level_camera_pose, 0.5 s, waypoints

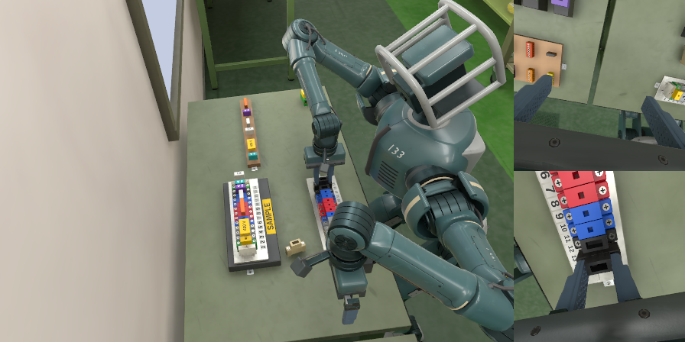R 135 957 850, 1 100 0, -99 1 -10, 29. L 109 749 382, 0 100 1, -8 -1 100, 110. Base. Camera 1028, -5 73 68, 100 7 0
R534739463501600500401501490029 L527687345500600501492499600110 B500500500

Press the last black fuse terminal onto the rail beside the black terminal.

R534744461501600500401501490019
